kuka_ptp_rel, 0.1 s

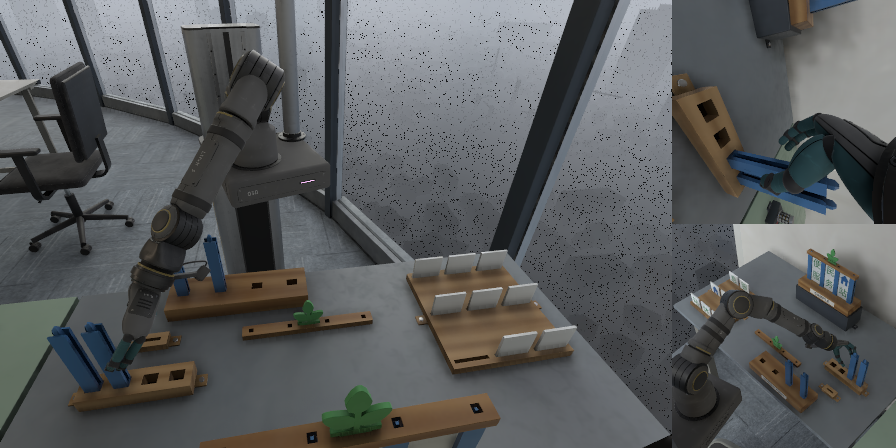R joints 3 60 -39 87 -38 -3 31, 525 -361 120, -17 -57 -81, 96 -28 0, 45, tips 12 10 104, 17 68 105, 4 68 105. Torso joints 585. Base. Camera 999 -217 625, -73 38 -57, 45 90 2

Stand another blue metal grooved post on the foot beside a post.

GRIP(45.2)
